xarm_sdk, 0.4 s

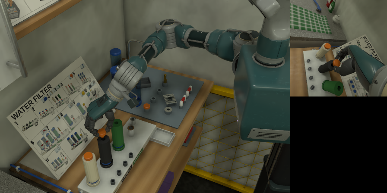R 531 -3 203, 3 2 -100, 89 46 4, 22, tips 14 28 124, 23 65 125, 6 65 125, -10 43 56, -22 42 51. Base. Camera 282 708 962, 10 -76 -64, -99 -12 -2
arm.set_servo_cartesian([531.2, -2.6, 203.1, 178.0, 0.0, 117.5])
arm.set_gripper_position(197)
arm.move_thumb(14.4, 27.9, 124.3)
arm.move_index(23.5, 65.2, 125.2)
arm.move_middle(5.7, 65.2, 124.6)
arm.move_ring(-10.2, 42.7, 56.1)
arm.move_little(-21.9, 42.0, 51.2)
base.move(0.0, 0.0, 0.0)

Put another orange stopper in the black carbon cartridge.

arm.set_servo_cartesian([529.7, -1.6, 196.8, 178.5, -1.3, 117.5])
arm.set_gripper_position(68)
arm.move_thumb(15.9, 44.8, 119.9)
arm.move_index(22.6, 56.2, 122.9)
arm.move_middle(5.5, 58.7, 122.2)
arm.move_ring(-10.7, 42.3, 56.5)
arm.move_little(-21.2, 41.1, 52.0)
base.move(0.1, 0.0, 0.0)
